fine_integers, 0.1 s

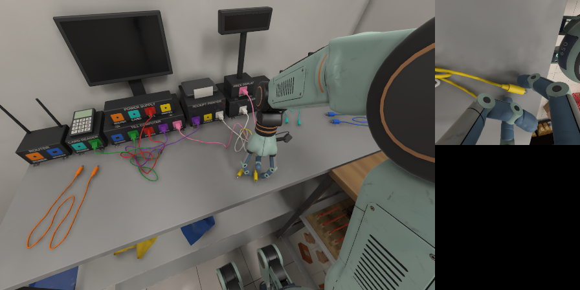R 347 -54 16, -20 12 -97, -82 52 24, 36, tips 0 28 102, 21 12 147, -22 12 146. Base. Head -21 47. Camera 90 182 490, 64 -24 -73, -35 -94 0
34726,-5442,1636,14539,-26304,-3101,3570,0,2819,10237,2137,1193,14662,-2173,1213,14639,0,0,0,-3603,8199

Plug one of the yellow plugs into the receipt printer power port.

34732,-5444,1245,14544,-26305,-3096,3563,0,2810,10243,2125,1192,14666,-2162,1216,14644,5,0,0,-3596,8199
